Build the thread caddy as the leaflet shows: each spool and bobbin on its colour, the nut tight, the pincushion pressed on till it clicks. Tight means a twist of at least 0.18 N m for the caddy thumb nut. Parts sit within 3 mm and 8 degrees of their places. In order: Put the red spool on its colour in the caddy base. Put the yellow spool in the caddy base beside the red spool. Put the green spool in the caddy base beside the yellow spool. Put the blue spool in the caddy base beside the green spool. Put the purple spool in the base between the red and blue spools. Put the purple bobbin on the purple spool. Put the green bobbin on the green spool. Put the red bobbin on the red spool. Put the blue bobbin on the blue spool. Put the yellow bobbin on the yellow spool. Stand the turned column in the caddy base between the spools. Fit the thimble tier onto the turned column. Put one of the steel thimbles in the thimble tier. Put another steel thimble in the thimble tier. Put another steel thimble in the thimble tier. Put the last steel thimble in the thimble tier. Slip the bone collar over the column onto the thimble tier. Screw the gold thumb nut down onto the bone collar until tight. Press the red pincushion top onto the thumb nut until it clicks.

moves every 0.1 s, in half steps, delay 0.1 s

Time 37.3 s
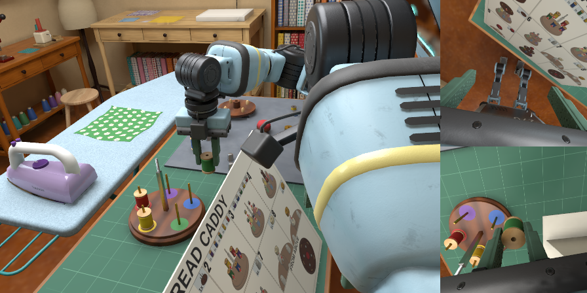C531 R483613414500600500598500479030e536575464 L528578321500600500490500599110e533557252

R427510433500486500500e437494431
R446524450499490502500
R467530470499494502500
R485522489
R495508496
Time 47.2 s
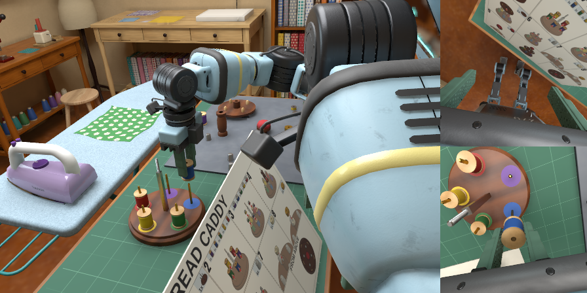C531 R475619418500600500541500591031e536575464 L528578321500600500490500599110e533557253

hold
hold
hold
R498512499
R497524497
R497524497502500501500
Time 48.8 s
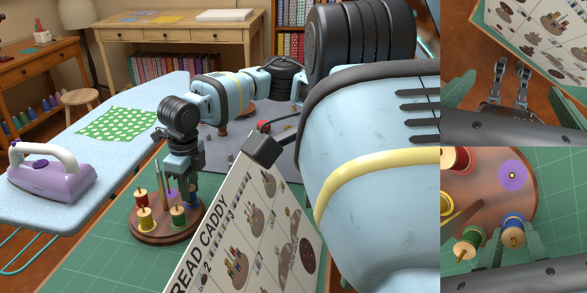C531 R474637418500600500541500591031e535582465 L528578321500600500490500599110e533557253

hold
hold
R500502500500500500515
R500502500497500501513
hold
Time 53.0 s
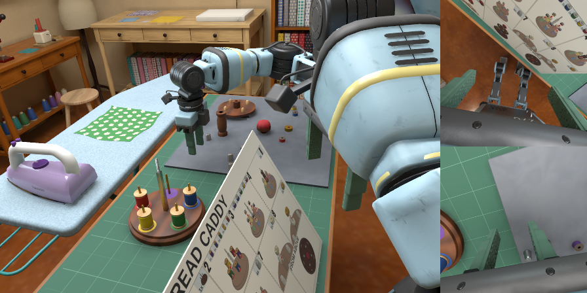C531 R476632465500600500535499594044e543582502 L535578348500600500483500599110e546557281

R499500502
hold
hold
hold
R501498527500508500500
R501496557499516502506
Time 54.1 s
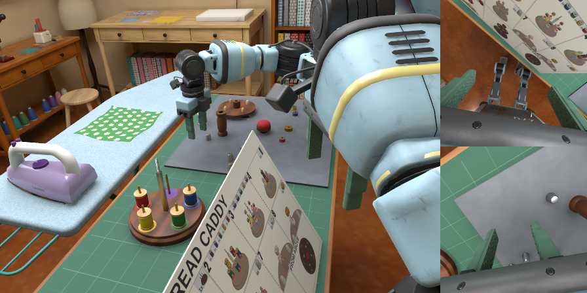C531 R476630491500600500559500581050e551583507 L535578349500600500483500599110e546557281

R501496588500526500500e508508506
R503496593501528498500
R503498602501532498500
R502500606502532501500
R502504604502532501500
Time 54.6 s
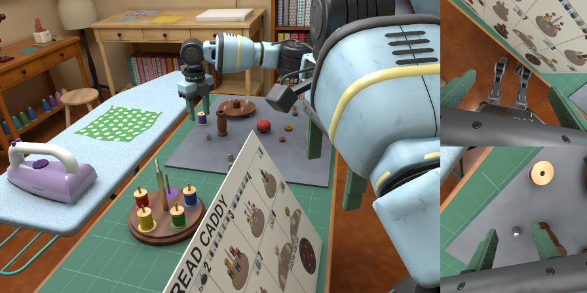C531 R476630518501600499579500561050e551584507 L535578349500600500483500599110e546557281

R502510584502526501500
R500514559502518501500
R498510530
R498504510
hold
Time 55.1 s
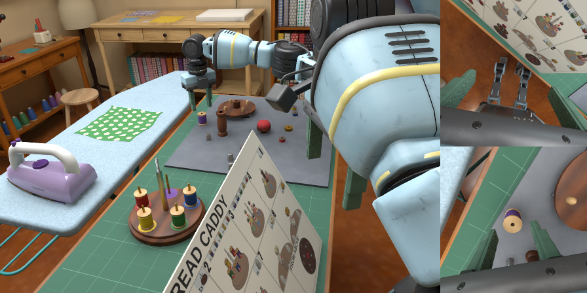C531 R476632534500600500589500546050e547583505 L535578349500600500483500599110e546557281

hold
R501500498500502500500
hold
R498508499500500500500
R496526498
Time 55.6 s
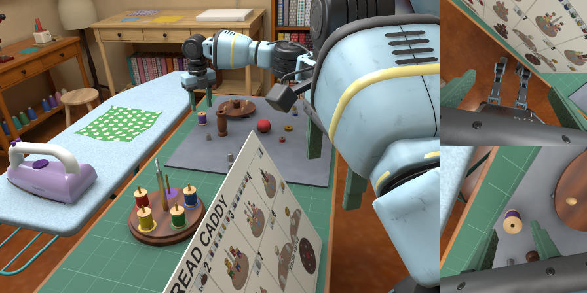C531 R476632534500600500589500546050e547584505 L535578349500600500483500599110e546557281

R497538497
R499538497
R500530500
R500524500
R500516500
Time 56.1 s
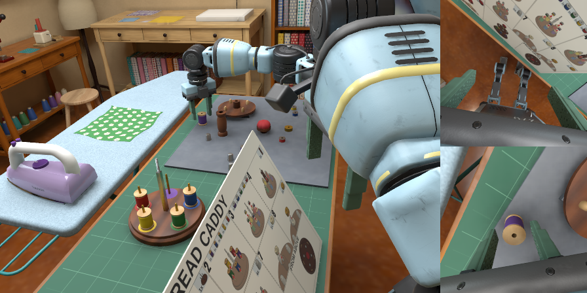C531 R476641534500600500589500546050e547587505 L535578349500600500483500599110e546557281

hold
hold
R500500500500500500477
hold
hold
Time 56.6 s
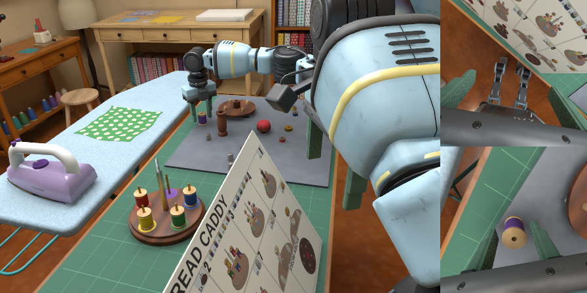C531 R476642534500600500589500546034e547587505 L535578349500600500483500599110e546557281

hold
hold
hold
R500486496500500500496
R499472487500502500500
R495464463500504500500
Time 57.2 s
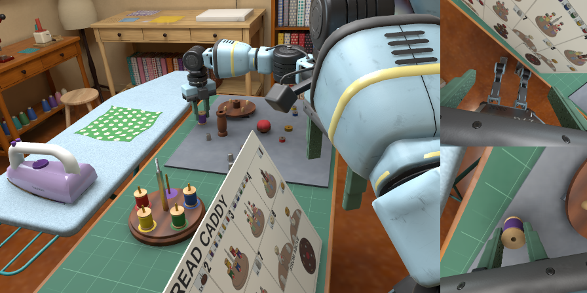C531 R475639533500600500589500545030e548586506 L535578349500600500483500599110e546557281

R489462436500508500500e508494506
R484462417500510500500e501496503
R485466406498512499500
R483468401498512499500
R483470401498510499500
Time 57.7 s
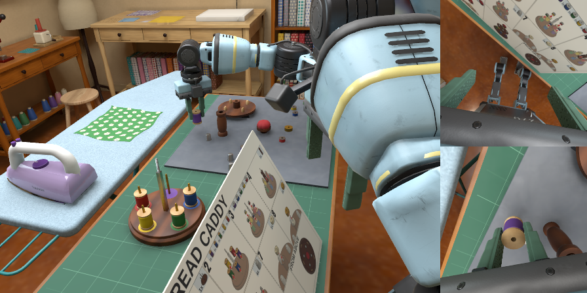C531 R472630510500600500593500537030e548583506 L535578349500600500483500599110e546557281

R484470403500510500500
R484472408500512500500
R486478424498510499500
R490484439498506499500
R490482434500506500500
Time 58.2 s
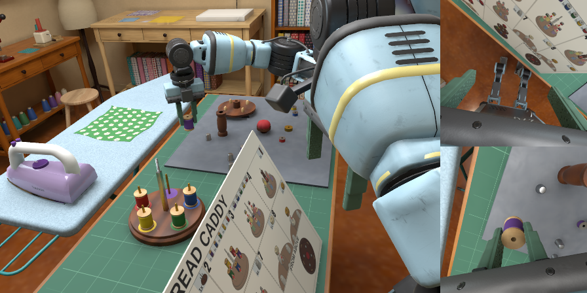C531 R468623488500600500596500528030e543580501 L535578349500600500483500599110e546557281

R486478422500510500500e471494476
R485472410500512500500
R483472405500514500500
R482470402500514500500
R483474401498514499500
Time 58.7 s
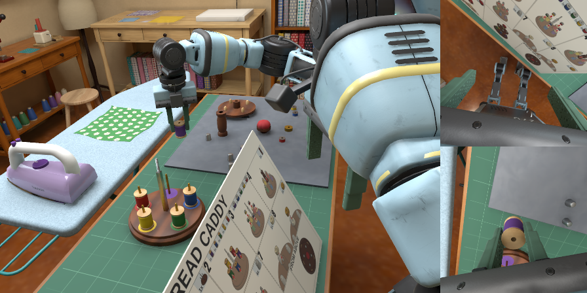C531 R464616463500600500599500517030e534575492 L535578349500600500483500599110e546557281

R483484399498514499500
R482494398500514500500
R481504400500514500500e461496444
R484512403500512500500e463504444
R487518425500510500500
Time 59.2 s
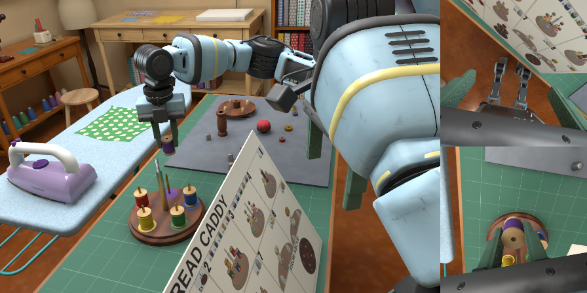C531 R460615436501600500600499504030e524572477 L535578349500600500483500599110e546557281

R492518448499506502500
R495514476
hold
R500500500498500499500
hold
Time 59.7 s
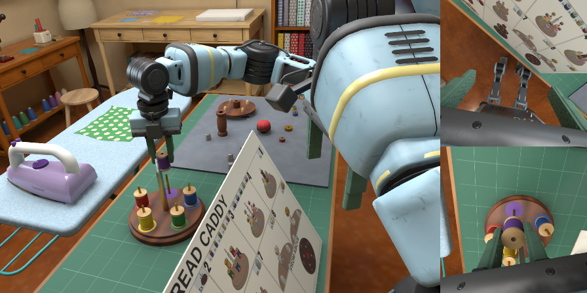C531 R459618429500600500600500501030e521573473 L535578349500600500483500599110e546557281

R500502500
R500514500
R502526501502500501500
R502526501
R500520500
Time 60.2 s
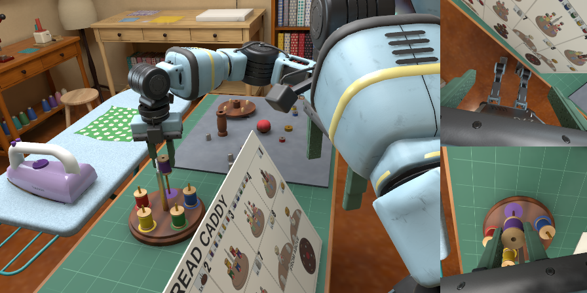C531 R459622429500600500600500501030e521574474 L535578349500600500483500599110e546557281

R500520500
R500526500
R500538500
R500546500
R500546500
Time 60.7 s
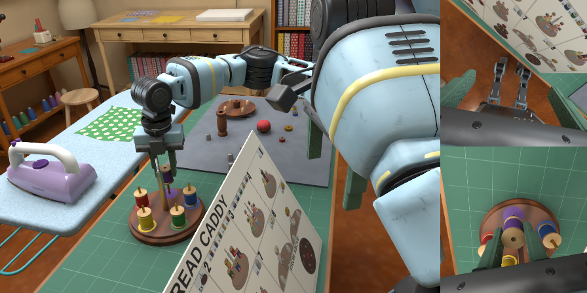C531 R459631429500600500600500501030e521578475 L535578349500600500483500599110e546557281

R500540500
R500530500
R500520500e498514504
R500510500e499512502
R500504500
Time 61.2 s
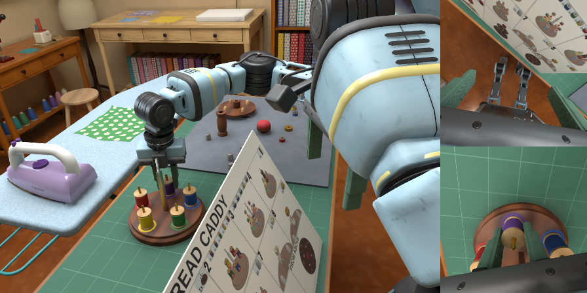C531 R459638429500600500600500501030e521582475 L535578349500600500483500599110e546557281

hold
hold
R500500500500500500514
hold
hold
hold
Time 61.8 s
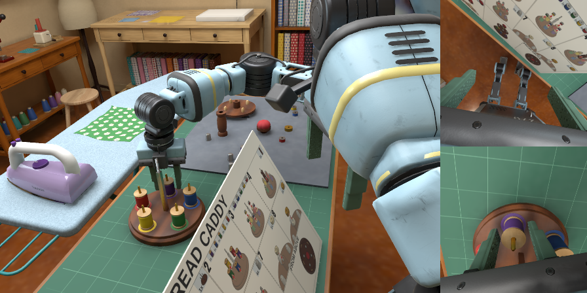C531 R459638429500600500600500501044e521582475 L535578349500600500483500599110e546557281

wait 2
R500482500
R500466500
R505462509500502500500
R512468523
R527476549500502500500
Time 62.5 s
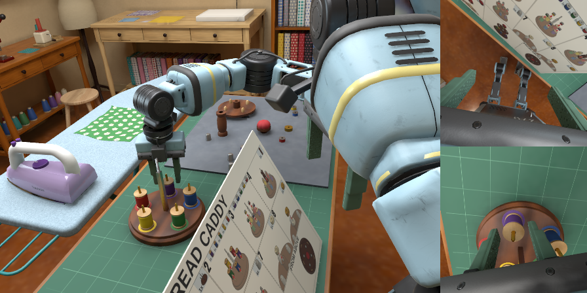C531 R460631430500600500600500500044e522578477 L535578349500600500483500599110e546557281

R541488575500504500500
R550496590
R556502590501502498500e563514576
R562506578e565520570
R567508562
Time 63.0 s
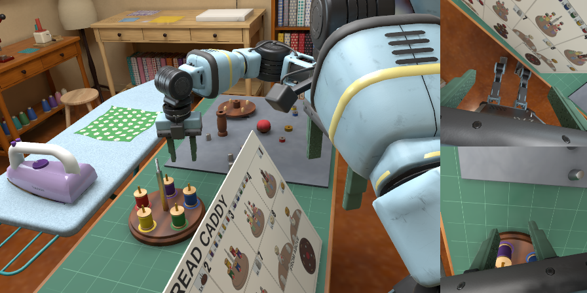C531 R472629451500600500600500498044e537580497 L535578349500600500483500599110e546557281

R568510550500498500500
R567512541500496500500
R556510536
R547510538501498498500
R554514552
